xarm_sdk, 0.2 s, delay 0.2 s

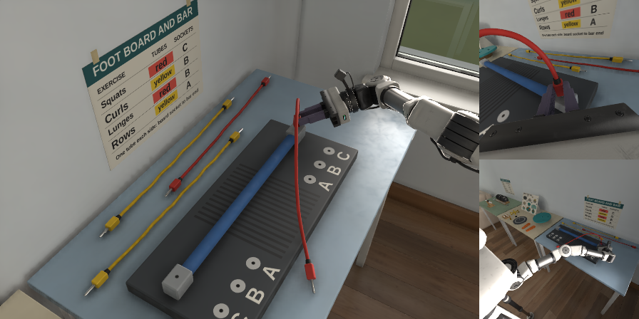R 970 -262 108, 76 56 -33, 60 -80 1, 17. Base. Camera 648 675 855, 36 -64 -68, -88 -48 0
arm.set_servo_cartesian([969.7, -262.1, 108.4, 178.7, -70.7, 38.1])
arm.set_gripper_position(129)
base.move(0.0, 0.0, 0.0)

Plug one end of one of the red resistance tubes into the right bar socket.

arm.set_servo_cartesian([970.5, -261.9, 81.8, 179.3, -69.9, 37.4])
arm.set_gripper_position(0)
